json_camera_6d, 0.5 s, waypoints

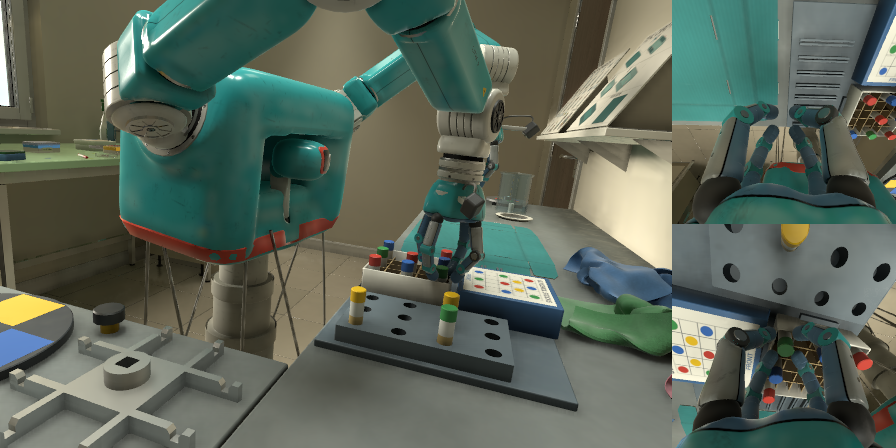R 152 64 590, -11 97 21, -66 -23 72, 29, tips 0 -21 124, 22 0 123, 0 21 123, -19 0 123. L 266 -84 812, -10 97 22, 47 24 -85, 21, tips 0 17 123, 17 0 123, 0 -17 123, -17 0 123. Base. Camera 250, 8 -97 -22
{"right": {"position": [0.152, 0.064, 0.590], "rotation": [-0.747, 0.056, -0.663, -0.655, -0.233, 0.719], "gripper": 0.029, "thumb": [0.000, -0.021, 0.124], "index": [0.022, 0.000, 0.123], "middle": [0.000, 0.021, 0.123], "ring": [-0.019, 0.000, 0.123]}, "left": {"position": [0.266, -0.084, 0.812], "rotation": [0.879, -0.013, 0.477, 0.465, 0.242, -0.852], "gripper": 0.021, "thumb": [0.000, 0.017, 0.123], "index": [0.017, 0.000, 0.123], "middle": [0.000, -0.017, 0.123], "ring": [-0.017, 0.000, 0.123]}, "base": [0.000, 0.000, 0.000]}

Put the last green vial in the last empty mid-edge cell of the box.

{"right": {"position": [0.151, 0.037, 0.563], "rotation": [-0.747, 0.056, -0.663, -0.655, -0.232, 0.719], "gripper": 0.031, "thumb": [0.000, -0.022, 0.123], "index": [0.022, 0.000, 0.123], "middle": [0.000, 0.022, 0.123], "ring": [-0.022, 0.000, 0.123]}, "left": {"position": [0.266, -0.084, 0.812], "rotation": [0.879, -0.013, 0.477, 0.465, 0.242, -0.852], "gripper": 0.021, "thumb": [0.000, 0.017, 0.123], "index": [0.018, 0.000, 0.123], "middle": [0.000, -0.017, 0.123], "ring": [-0.017, 0.000, 0.123]}, "base": [0.000, 0.000, 0.000]}
